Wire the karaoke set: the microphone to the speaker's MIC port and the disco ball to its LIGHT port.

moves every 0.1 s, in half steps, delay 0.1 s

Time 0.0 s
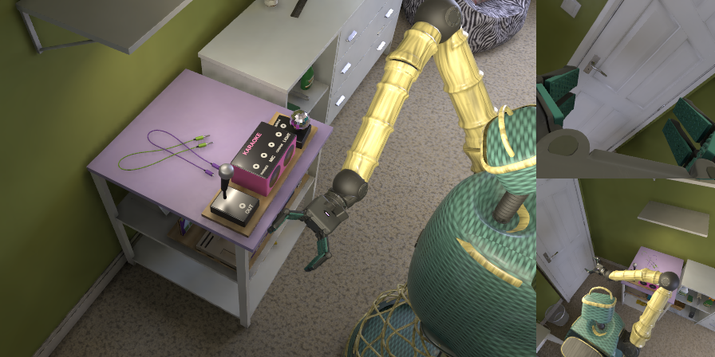C552 R519752395434507425430458558112e612688526

hold
R500498500
R500492500e500492500
R500482500e500480500
R499472498e498472499
R499466498e498464499
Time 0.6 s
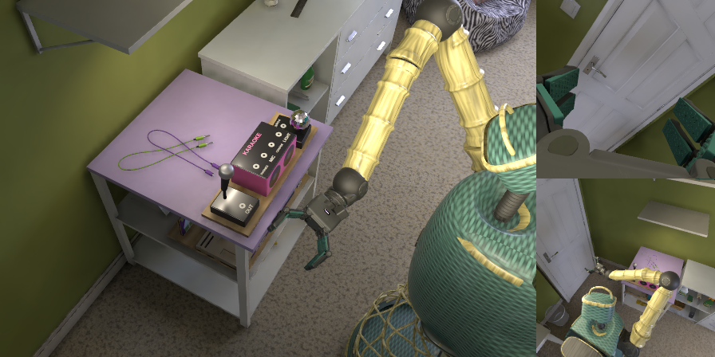C552 R519750395434507425430458558112e613686526

R500458500e500458500
R502450499e504454501
R502448499e506454500
R500450500e504456501
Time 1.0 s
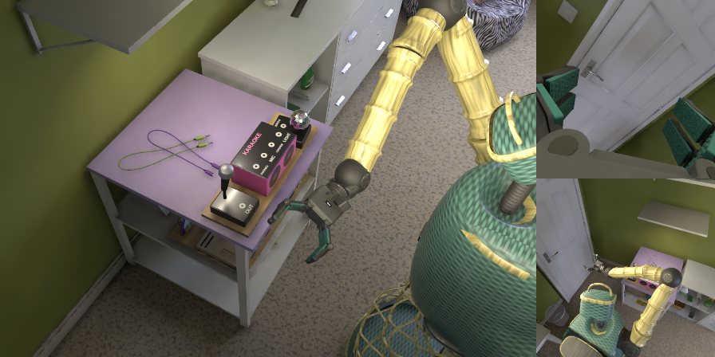C552 R519741395434507425430458558112e613677526

R498456501e500458500
R498460501e498458501
R499458498e498458501
R501456498e500458500
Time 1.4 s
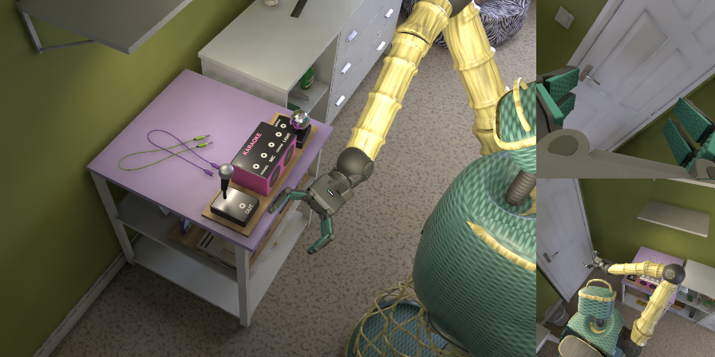C552 R518731395434507425430458558112e613668526

R500460500e500458500
R500458500e500458500
R500456500e500458500
R500458500e500458500
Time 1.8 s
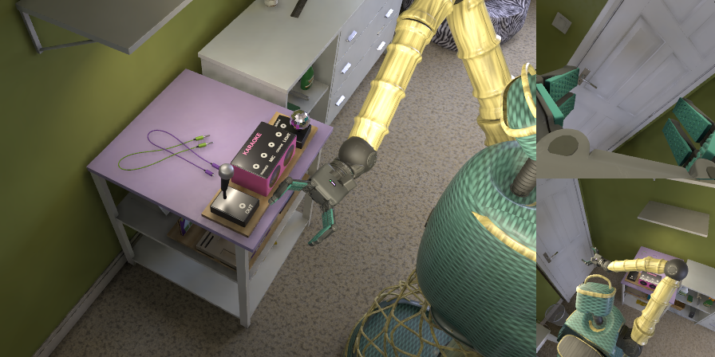C552 R519721395434507425430458558112e613658526

R500458500e500458500
R500460500e500460500
R499462498e498460501
R499460498e498460501
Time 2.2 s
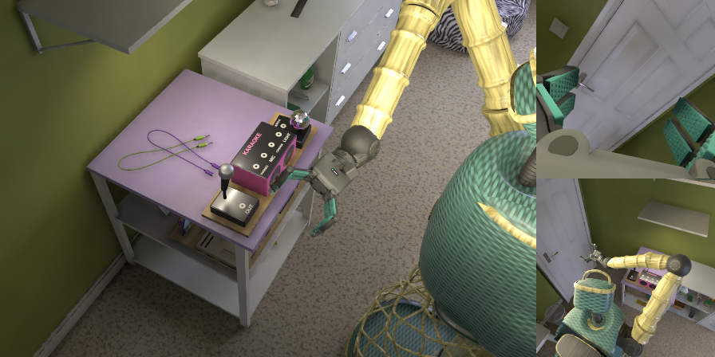C552 R519712395434507425430458558112e613649526

R500456500e500458500
R500456500e502456499
R502458499e500458500
R500458500e500458500
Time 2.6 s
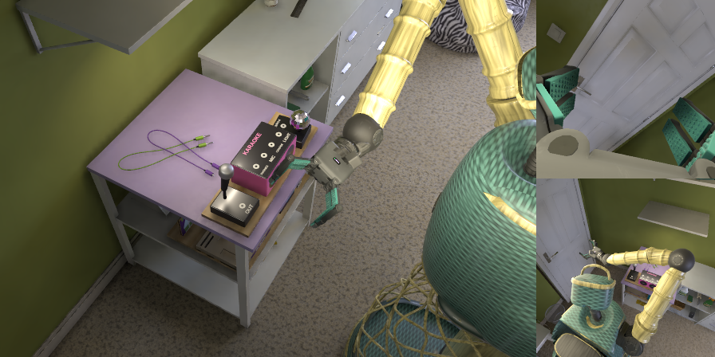C552 R518704395434507425430458558112e613640526

R500460500e498458501
R499458498e498458501
R499458498e500458500
R500458500e502458499
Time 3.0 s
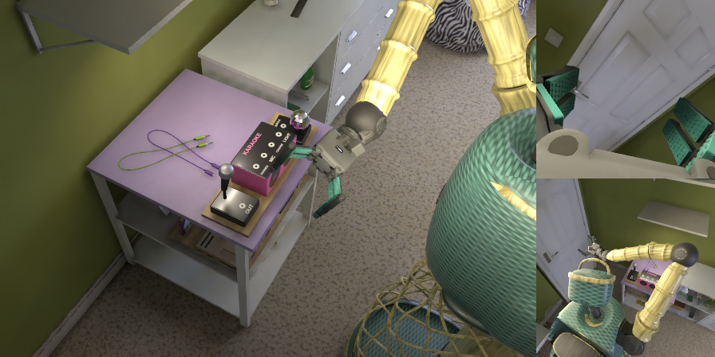C552 R519694395434507425430458558112e613631527

R500460500e500460500
R500466500e496462499
R500474500e493464498
R499482498e496476499
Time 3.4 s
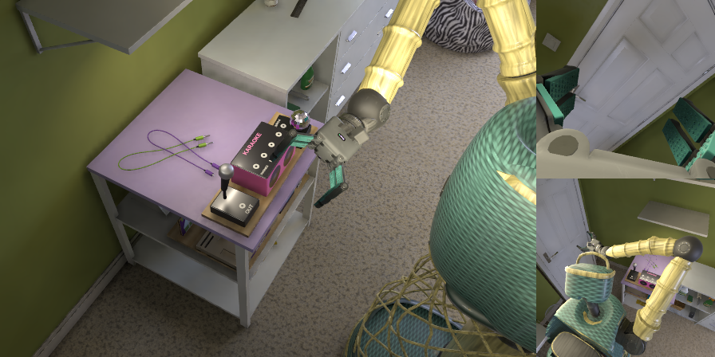C552 R519685395434507425430458558112e613622526

Re498490501
hold
hold
hold
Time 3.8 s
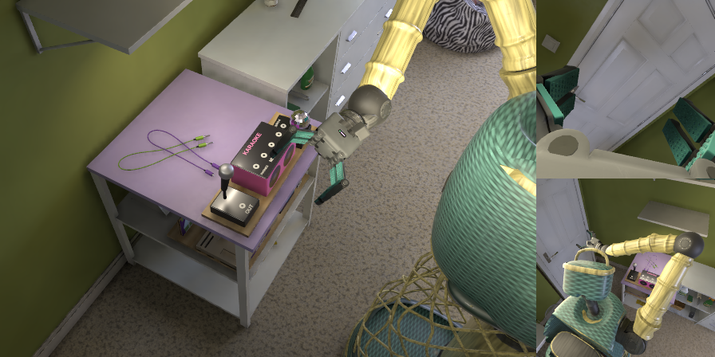C552 R518683394434507425430458558112e612619526

E489502
E466505
R500498500 E433510
E400515
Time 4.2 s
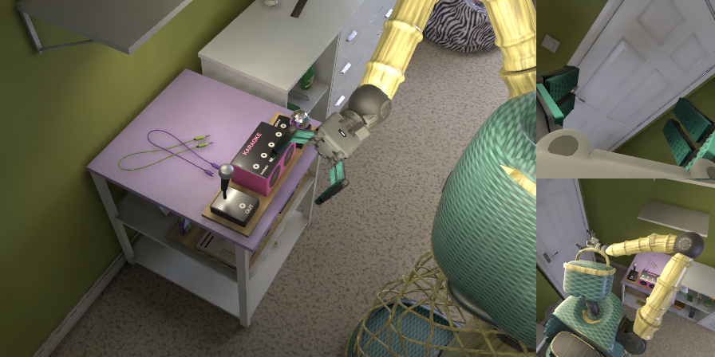C552 R518683394434507425430458558112e612619526

E375518
E362520
E363520
E377518
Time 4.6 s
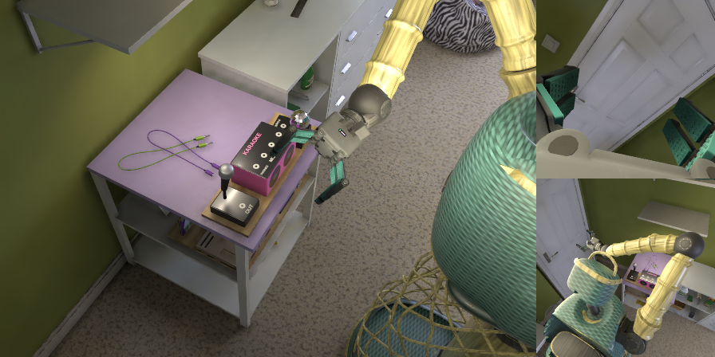C552 R519683395434507425430458558112e612619526

E403514
E438509
hold
hold
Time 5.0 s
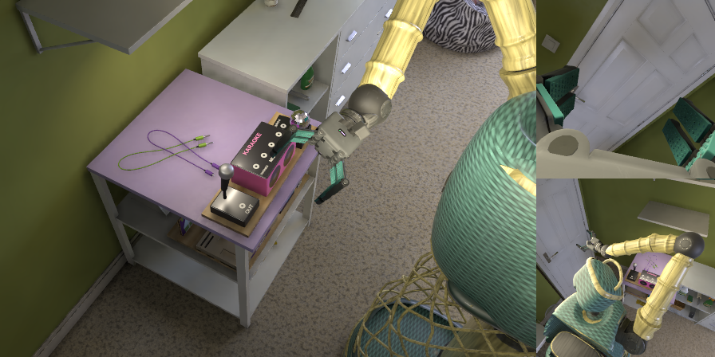C552 R519683395434507425430458558112e612619526

hold
hold
hold
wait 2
B500500505
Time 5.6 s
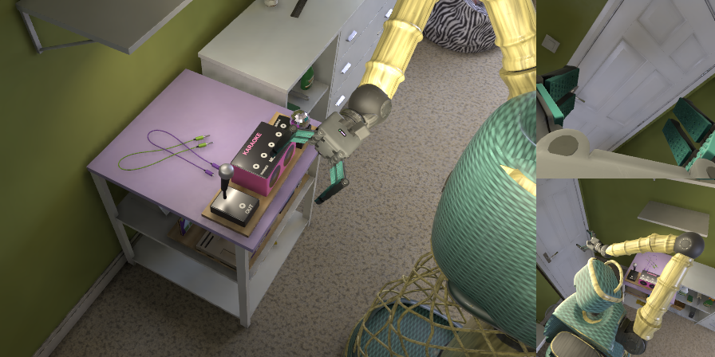C552 R519683395434507425430458558112e612619526

B502500515
B503500528
R497502497 B504500539
B505500550
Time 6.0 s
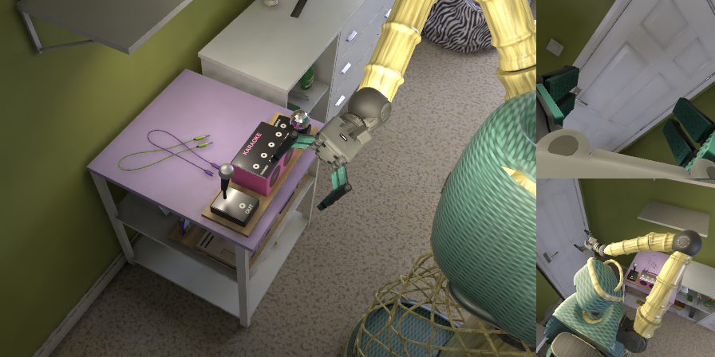C552 R519683389437507422428458555112e607619525

R499500496 B506500560
B507500568
R499500497 B507501572
B508501576
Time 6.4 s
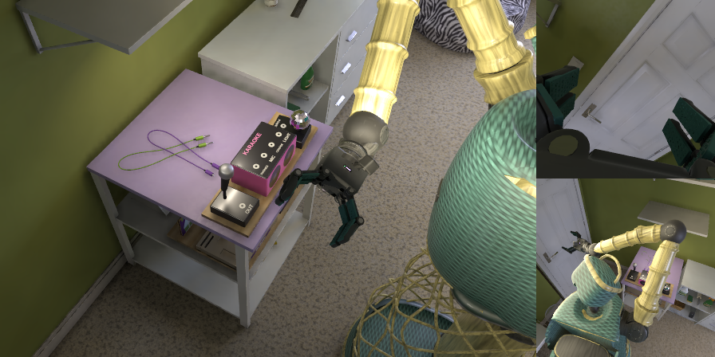C552 R524683366452507413419458541112e587619514

R502500497 B508501576
B508501575
B507501572
B507501567
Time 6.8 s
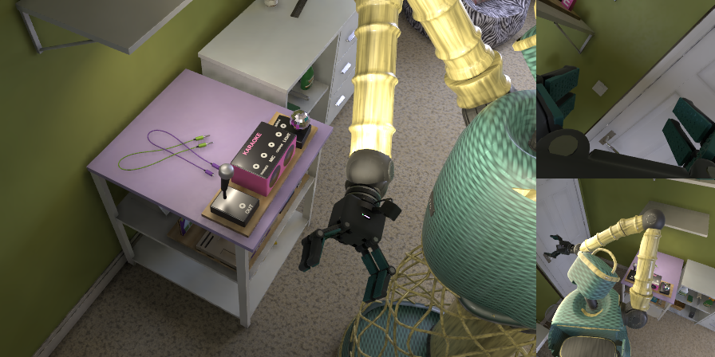C552 R536683337473507404412458522112e563619496

B506500560
R500500503 B505500550
B504500539
B503500528
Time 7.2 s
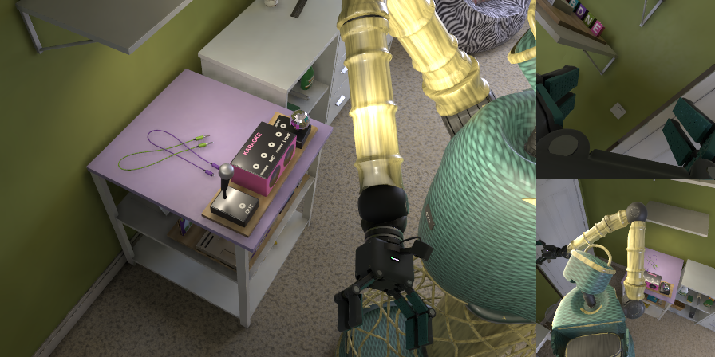C552 R550683317490507401409458506112e548619479

R500498503 B502500515
B503500503
B510500495
B520500489
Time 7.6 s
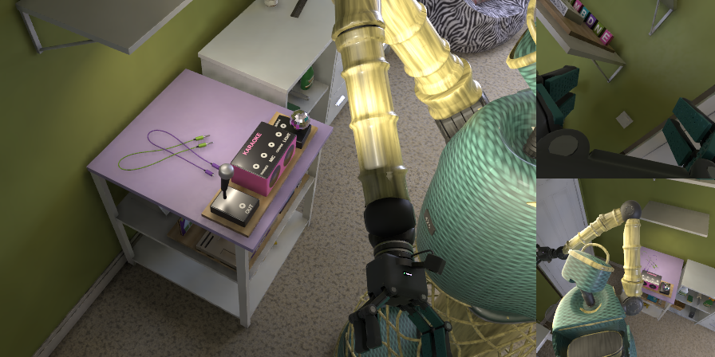C552 R554683312496507400409458501112e544619473

B530500483
B539499478
R493502500 B547499473
B554499471
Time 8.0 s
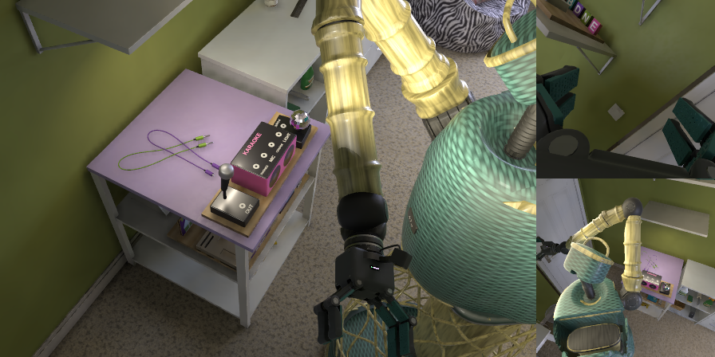C552 R537683315491507401409458505112e534619477

B560498469
B563498467
B563498468
B562498468
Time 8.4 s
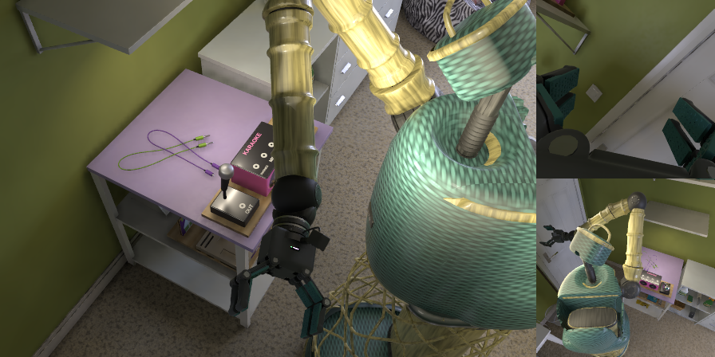C552 R503683325482507402410458513112e515619486

R504498501 B560498470
B555499473
B548499476
B540499478
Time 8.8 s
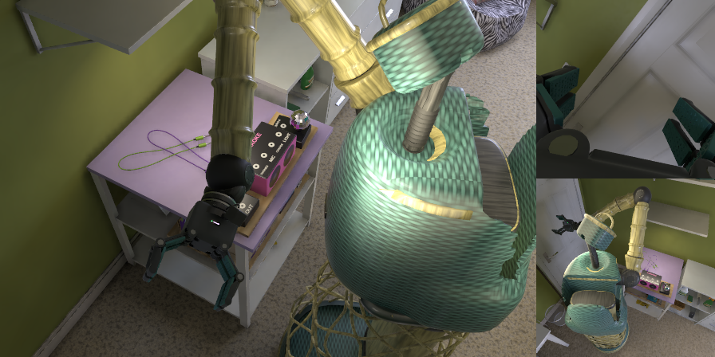C552 R469683337473507404412458521112e496620497

B531499484
R510496498 B521500490
B510500496
hold
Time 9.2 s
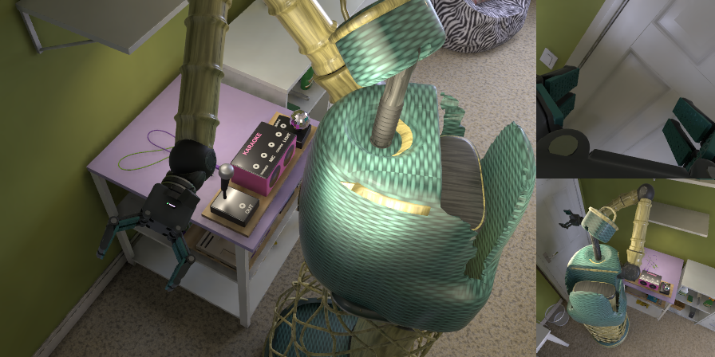C552 R452683345469507405413458526112e486620503

hold
hold
hold
hold
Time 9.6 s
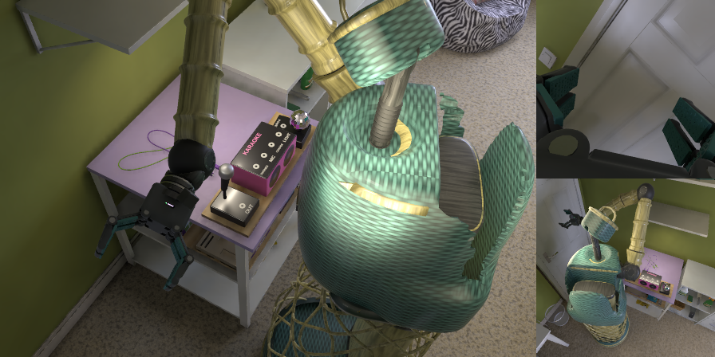C552 R451683345468507405413458526112e486619503

hold
hold
hold
hold
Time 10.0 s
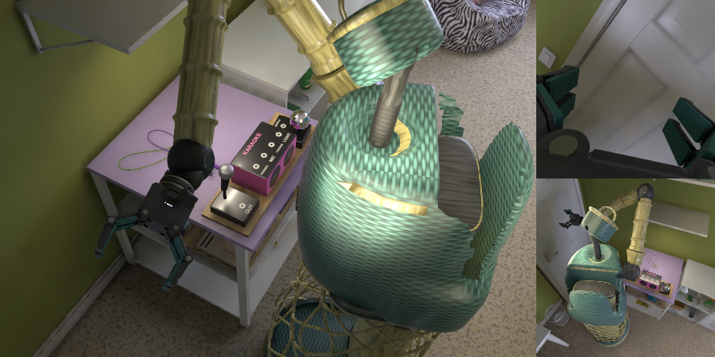C552 R451683345468507405413458526112e486619503

R501514524504496495500
R504528549510494490500
R505538578515490484500
R507546595522484479500
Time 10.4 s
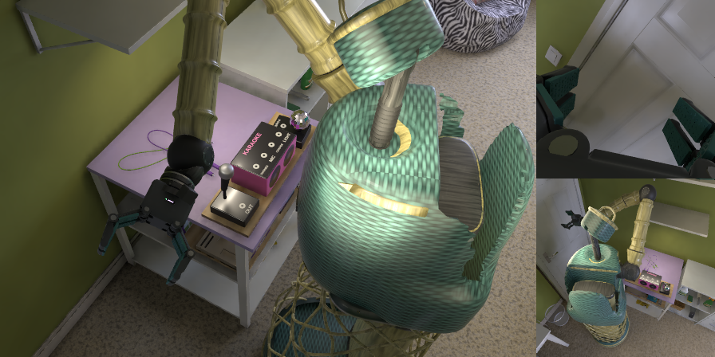C552 R451686350470512405411460523112e485622510

R508554603529480477500
R506556602531478476500
R508554596533476478500
R507554595536474480500e488594595
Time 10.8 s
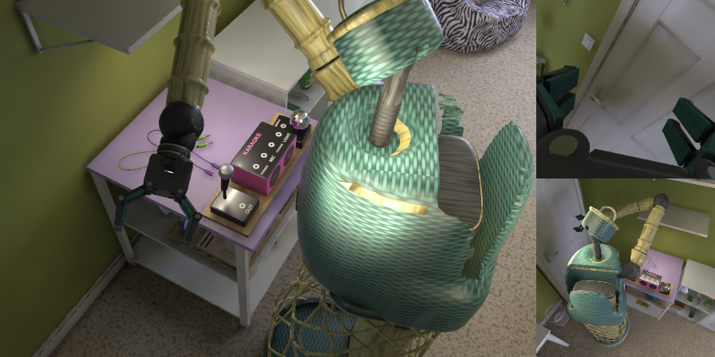C552 R453697371486533406404473505112e482638537

R507552595539474483500e493580573
R507554597541472484500e499558556
R508554596540470485500e503536535
R510554594540468488500e504520521
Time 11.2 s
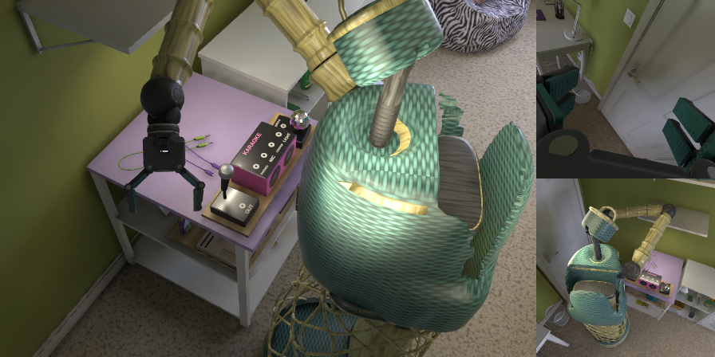C552 R455707390506554416402486484112e481655554

R510556594543466491500e502506507
R510556597545466495500e501498498
R509558599544466496500e502490494
R510560600544464499500e501484488
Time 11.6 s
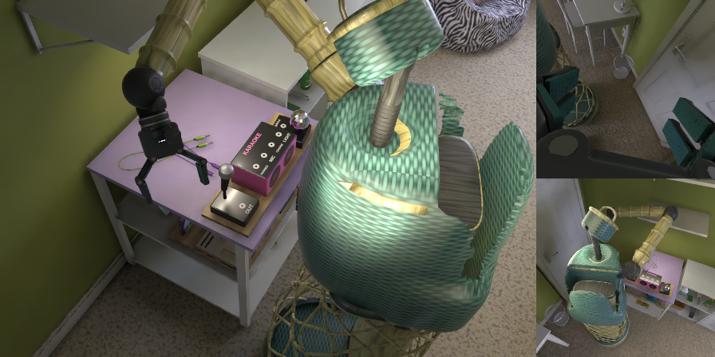C552 R457721413530576443410503457112e483658558

R512560601543464501500e501484488
R511560603540464504500e503484490
R511562606539464505500e505486497
R513562607538466507500e507490501
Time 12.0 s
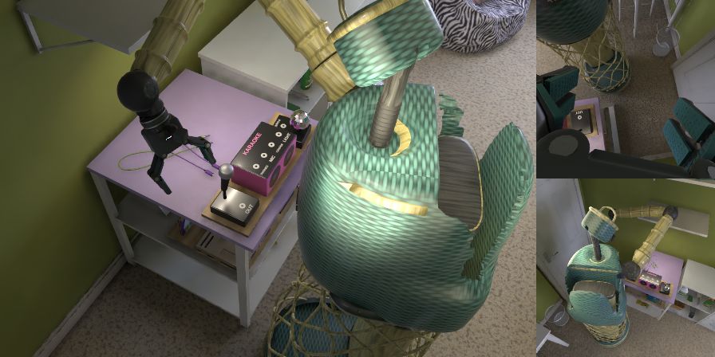C552 R460734436540588476423518438112e484657557

R514564608534468509500e512494507
R514564608529470508500e518500516
R514562608523476506500e525510533
R513564610516482505500e536522549
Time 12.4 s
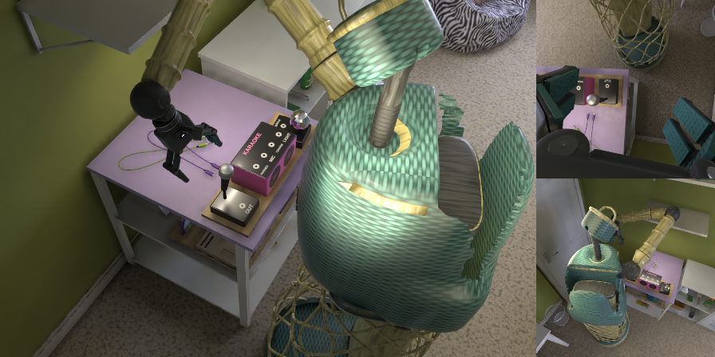C552 R462746456538592503436529428112e487657560

R512564611509490505500e547534563
R513564612e557546573
R513562612e566554578
R512562611e570556573
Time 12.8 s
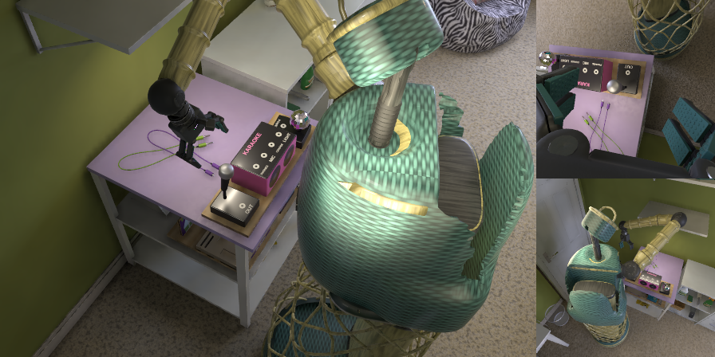C552 R465762483535593515443533425112e497665574

R512564611e573554565
R513562610e575552560
R512556601e572550551
R509550591e565548544
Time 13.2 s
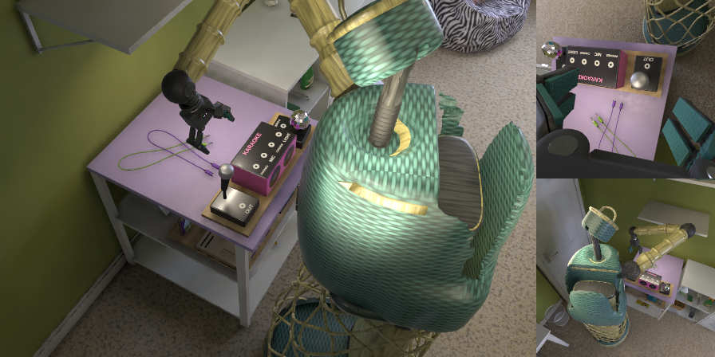C552 R468775507535593515443533425112e513677589

R507540569e548538530
R503528548e534522519
R501514524e517510508
R499504507e503506502
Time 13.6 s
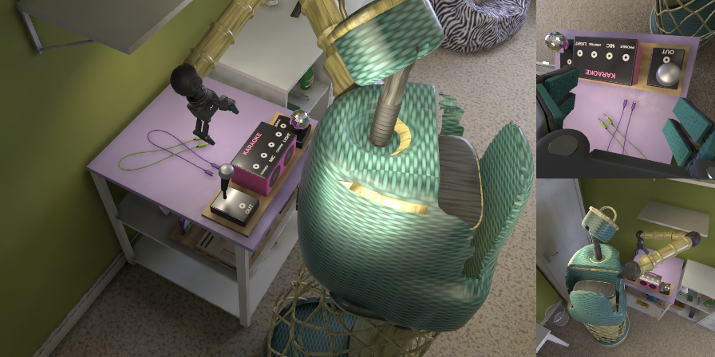C552 R470784523534593515443533425112e525685597

hold
hold
R497522513495502496466
R492546532489504494500
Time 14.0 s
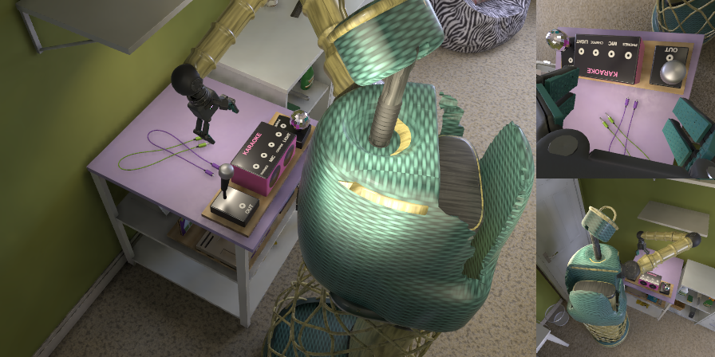C552 R470785524534593516443534425112e525686597

R490572551483506489500e519548518
R489588563477506487500e519556518
R490596571474506485500e516556515
R489596573472508483500e503554510
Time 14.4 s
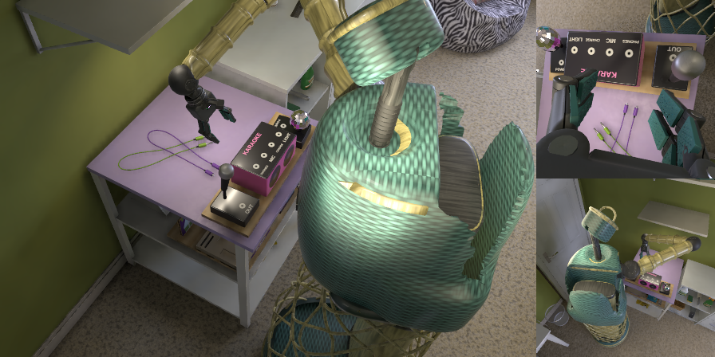C552 R468797532541591506443530424078e528695600

R484596569469508481500e485550503
R479596565468506480500e459552493
R470598560469504478500e438558484
R460596550468504480500e419566474
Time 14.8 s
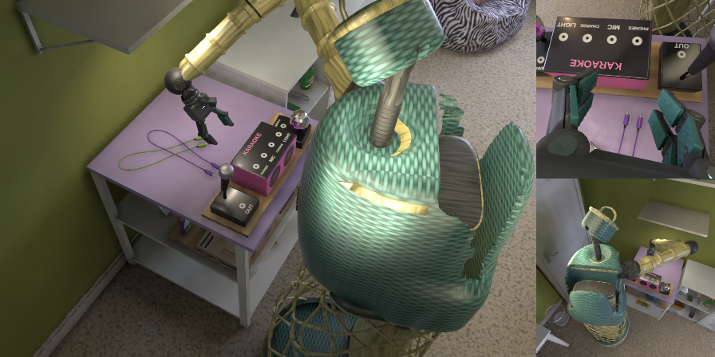C552 R464820549555581480442520421078e524706601

R455592538466504478500e406576464
R450586527469504478500e402586453
R452582516471502479500e404594444
R457576507469500481500e412602438
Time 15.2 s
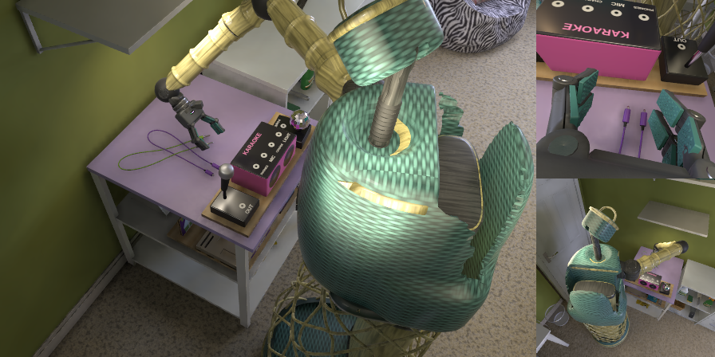C552 R455841559567563460442509419078e505723593

R473562499474500482500e431596443
R488548493480500487500e458576457
R498526493488500493500
hold
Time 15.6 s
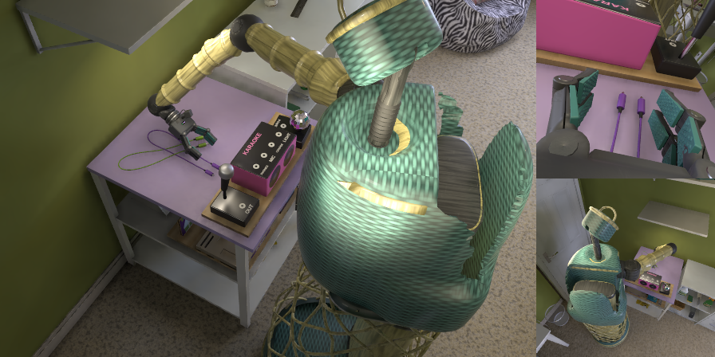C552 R448855560574544449443501418078e490743581

hold
hold
hold
hold
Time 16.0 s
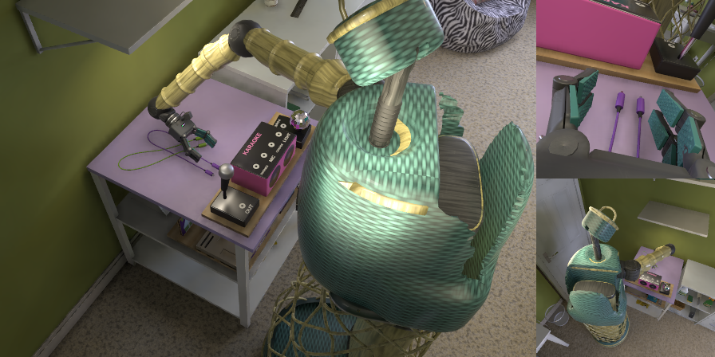C552 R448856560574542448443499418078e489745580

R500498497
hold
hold
R498498499
hold
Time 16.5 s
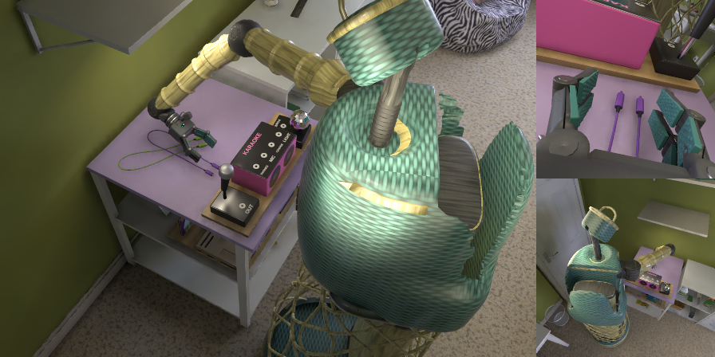C552 R448856559574542448443500418078e489745580

R505502497501500498460
R517514488501500498460
R524524483500498500460
R521526483500498500472
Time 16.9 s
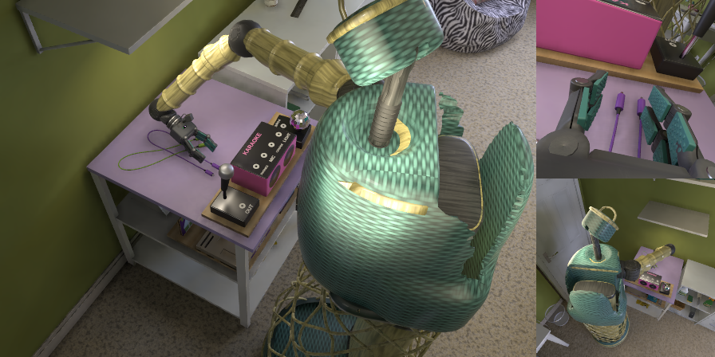C552 R450858558575542448443500418044e489745580

R516526487
R514526488
R513524490
R512520491
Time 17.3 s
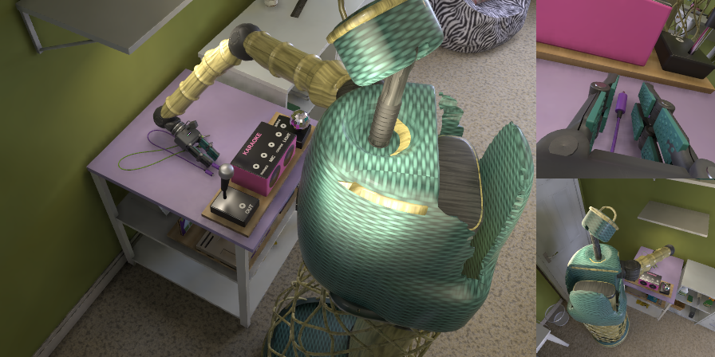C552 R454864555575542449443500418030e489748580

R508514493
R504506495
R504506495502500501490
R504506495500500500490
